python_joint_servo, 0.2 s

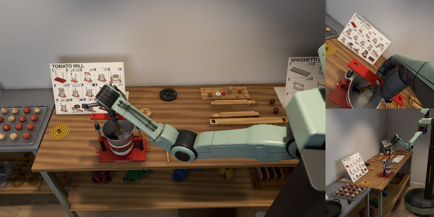R joints -75 55 70 -36 -107 53, 371 665 1075, 0 0 -100, 100 9 0, 27, tips 20 33 149, 30 79 150, 8 78 150, -14 51 67. Torso joints 623. Base. Camera -423 375 1948, 70 7 -72, 8 -100 -2
arm.servo_j([-1.308, 0.968, 1.220, -0.631, -1.869, 0.928])
arm.gripper.move(0.027)
arm.move_thumb(0.020, 0.033, 0.149)
arm.move_index(0.030, 0.079, 0.150)
arm.move_middle(0.008, 0.078, 0.150)
arm.move_ring(-0.014, 0.051, 0.067)
torso.move(0.623)
base.move(0.000, 0.000, 0.000)

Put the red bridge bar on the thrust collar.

arm.servo_j([-1.307, 0.956, 1.208, -0.626, -1.850, 0.910])
arm.gripper.move(0.012)
arm.move_thumb(0.021, 0.049, 0.145)
arm.move_index(0.029, 0.071, 0.148)
arm.move_middle(0.007, 0.069, 0.147)
arm.move_ring(-0.014, 0.051, 0.068)
